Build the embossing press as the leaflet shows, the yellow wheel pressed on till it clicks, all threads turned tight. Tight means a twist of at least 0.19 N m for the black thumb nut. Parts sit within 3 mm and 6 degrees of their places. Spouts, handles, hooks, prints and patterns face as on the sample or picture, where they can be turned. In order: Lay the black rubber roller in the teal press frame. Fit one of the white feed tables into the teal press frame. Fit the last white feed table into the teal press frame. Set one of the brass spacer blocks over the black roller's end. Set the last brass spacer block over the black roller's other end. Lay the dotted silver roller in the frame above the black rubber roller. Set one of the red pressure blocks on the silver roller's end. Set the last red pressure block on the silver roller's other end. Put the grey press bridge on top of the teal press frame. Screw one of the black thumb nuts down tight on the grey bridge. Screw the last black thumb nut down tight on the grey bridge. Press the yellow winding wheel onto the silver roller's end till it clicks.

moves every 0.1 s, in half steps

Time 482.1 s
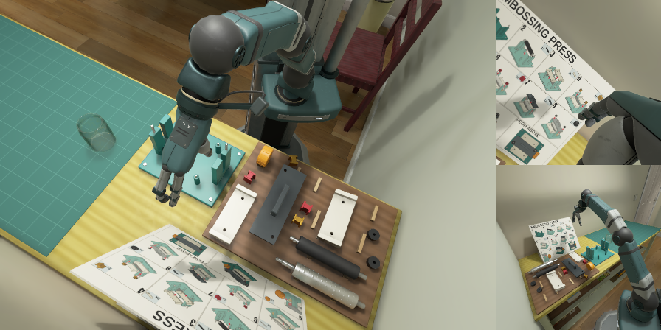C562 R488619306500600500447500415096t515488623i521606624m504606625e541612397

hold
R500498500
R500490500e500490500
R500478500e500476500
R500468500e502464501
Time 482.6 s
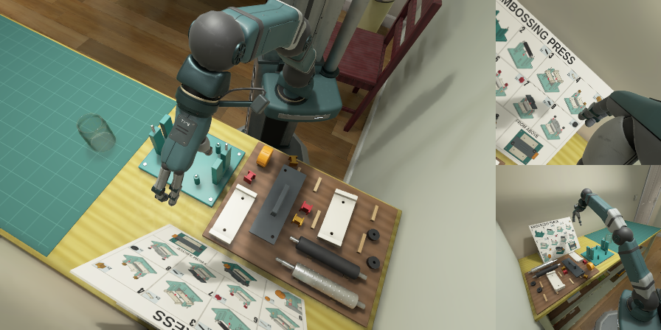C562 R488617306500600500447500415096t515488623i521606624m504606625e541610397

R500460500e498460499
R500450500e497462495
R500444500e493466489
R500450500e495464493
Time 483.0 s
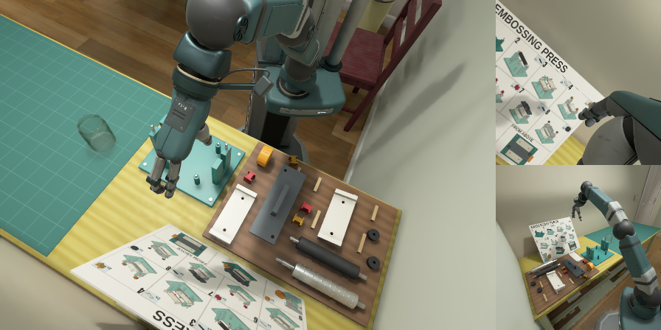C562 R488607306500600500447500415096t515488623i521606624m504606625e540602396

R500456500e498460499
R500458500e500458500
R500458500e502456501
R500458500e500456500
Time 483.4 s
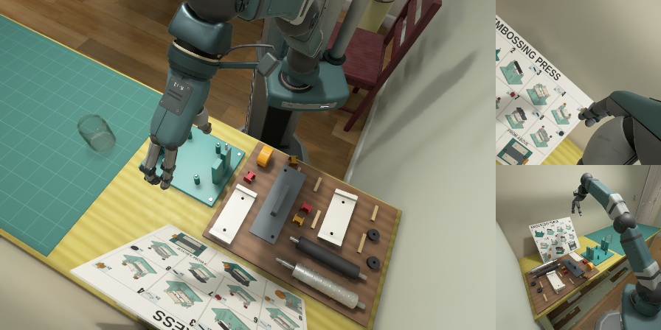C562 R488598306500600500447500415096t515488623i521606624m504606625e540593396

R500460500e502454501
R500458500e500456500
R500456500e498458499
R500458500e500458500
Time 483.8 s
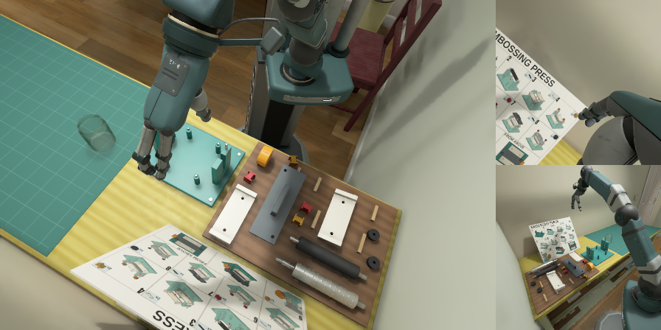C562 R488589306500600500447500415096t515488623i521606624m504606625e540584396

R500458500e500458500
R500456500e500458500
R500456500e500456500
R500460500e502454501
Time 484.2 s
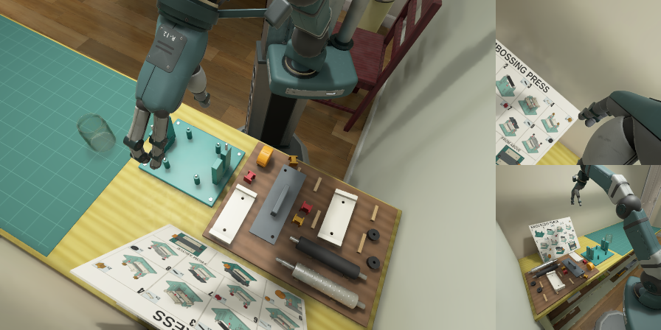C562 R488580306500600500447500415096t515488623i521606624m504606625e540576396

R500458500e502456501
R500458500e502456501
R500456500e500456500
R500456500e500456500
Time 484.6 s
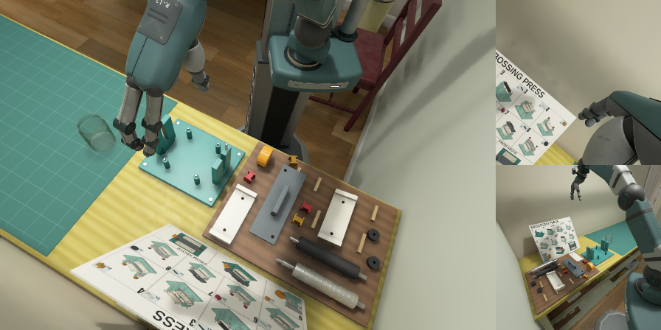C562 R488571306500600500447500415096t515488623i521606624m504606625e540567396

R500462500e503452505
R500472500e508448512
R500480500e505464510
hold
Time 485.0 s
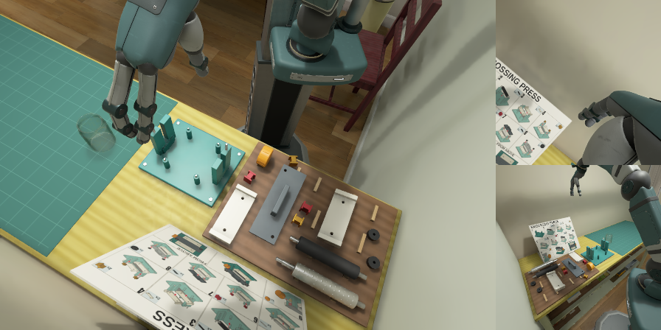C562 R488565306500600500447500415096t515488623i521606624m504606625e541557398

hold
hold
hold
R497502503t500501500i500499500m500499500
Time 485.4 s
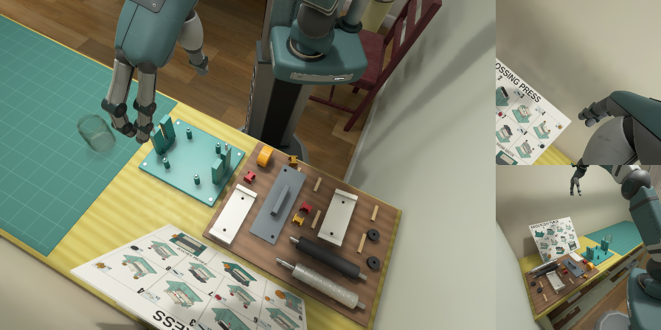C562 R488565306500600500447500415096t515488623i521606624m504606625e541557397

R490514512498506499500t500512501i500488501m500488500
R478528526498510496500t500511501i500487501
R464544545498516496500t500514501i500487501m500488500
R452556556497520495500t500513500i500488500m500488500
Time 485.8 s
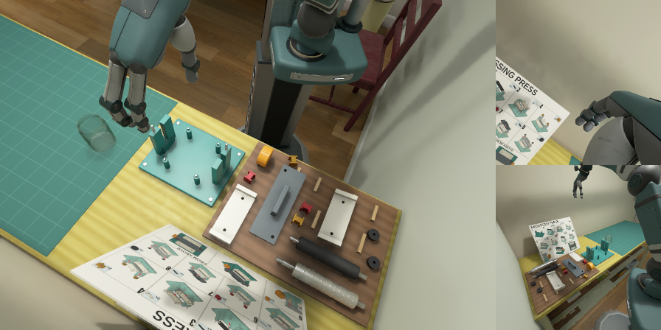C562 R483570311502600499442500419079t515500624i521592626m504594625e543553404

R445564561497524495500t500512500i500489500m500488500
R444566563497524495500t500512500i500490500m500488500
R444568563497526495500t500504500i500499500m500499500
R443568564497526495500t501516498i500491499m500496499
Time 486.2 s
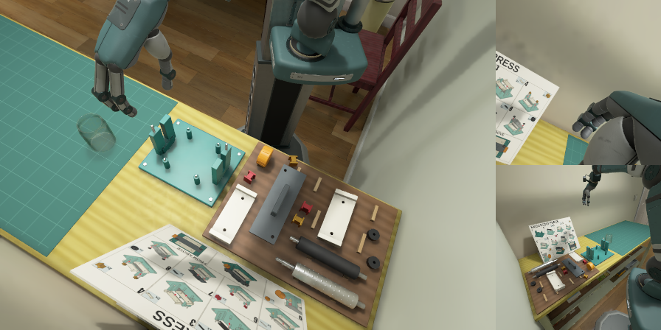C562 R473584323505600496428501430053t515513625i521581626m504582625e545548414

R443566564497526495500t500503500i500497500m500496500
R443566564497526495500t500510499i500491499m500493499
R443568564497526495500t499496500i500501500m500497500
R441568566497526495500t500496500
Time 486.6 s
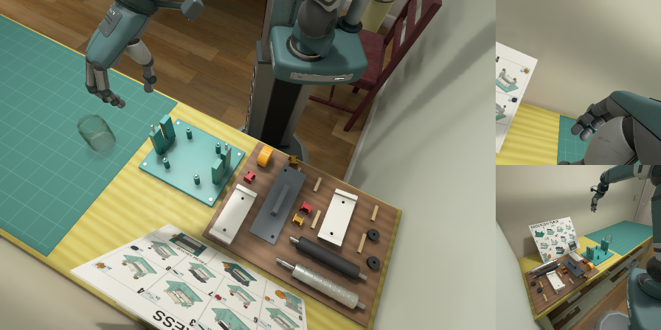C562 R462598336509599492417503445039t515521624i521574625m504577625e544547419

R441568566497526495500
R443568567495524496500
R444568565495524496500
R444566565495524496500
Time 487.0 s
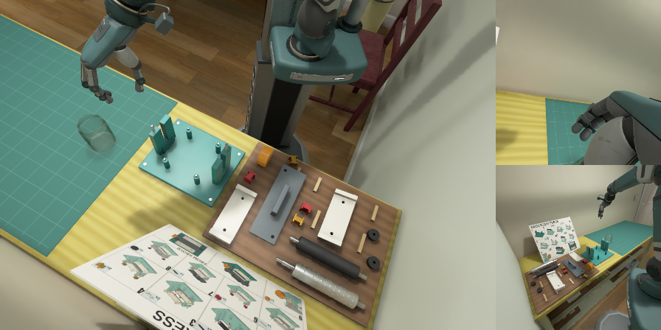C562 R451612348510599487408504461046t515516624i521577625m504577625e541547421

R444568565495526496500
R444568565495526496500
R444568565495526496500
R444566565495524496500
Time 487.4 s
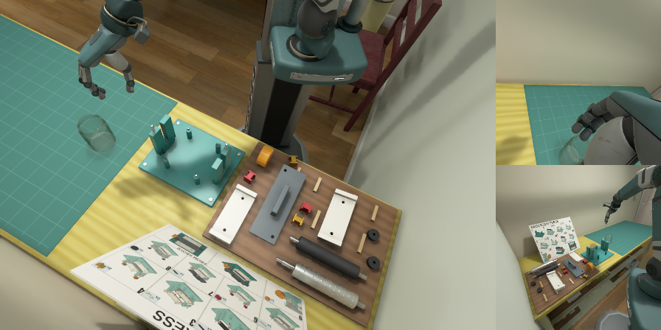C562 R439626361511598481403507478046t515516624i521577625m504577625e535549422

R445564564495524496500
R451560561497522497500
R461548548496516499500
R474532533497512500500
